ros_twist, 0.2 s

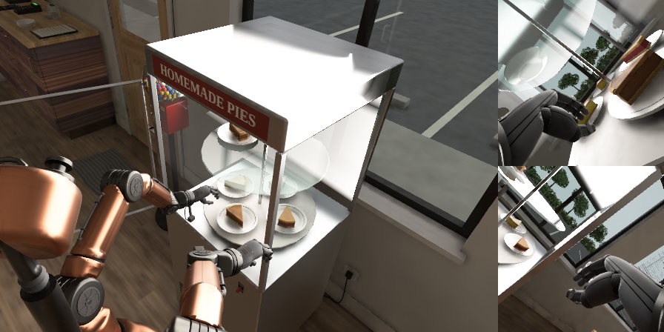R 435 -69 298, 46 -6 -89, 88 -10 46, 16, tips 13 25 105, 18 53 105, 4 54 105, -11 54 102. L 657 377 55, 61 -6 -79, -79 9 -61, 16, tips 12 -25 105, 18 -54 105, 4 -54 105, -11 -54 102. Camera -24 -434 1077, 58 53 -62, 71 -70 6

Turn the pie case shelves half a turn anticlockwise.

right_twist: {linear: {x: 0.000, y: 0.000, z: 0.000}, angular: {x: 0.00, y: 0.00, z: 0.00}}
right_gripper: {position: 0.016}
right_thumb: {thumb_x: 0.000, thumb_y: 0.000, thumb_z: 0.000}
right_index: {index_x: 0.000, index_y: 0.000, index_z: 0.000}
right_middle: {middle_x: 0.000, middle_y: 0.000, middle_z: 0.000}
right_ring: {ring_x: 0.000, ring_y: 0.000, ring_z: 0.000}
left_twist: {linear: {x: 0.086, y: 0.165, z: -0.055}, angular: {x: 0.00, y: 0.01, z: -0.03}}
left_gripper: {position: 0.016}
left_thumb: {thumb_x: 0.000, thumb_y: 0.000, thumb_z: 0.000}
left_index: {index_x: 0.000, index_y: 0.000, index_z: 0.000}
left_middle: {middle_x: 0.000, middle_y: 0.000, middle_z: 0.000}
left_ring: {ring_x: 0.000, ring_y: 0.000, ring_z: 0.000}
